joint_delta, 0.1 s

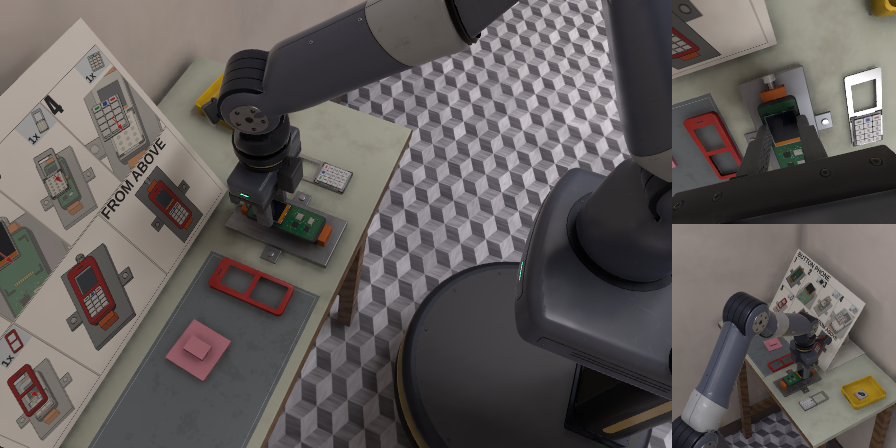R joints -19 46 78 0 57 19, 534 162 42, -1 0 -100, 0 -100 0, 33. Torso joints 467. Base. Camera 305 514 698, 18 -47 -86, -92 -39 3

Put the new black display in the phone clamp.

R498500502495496505515 B500500500
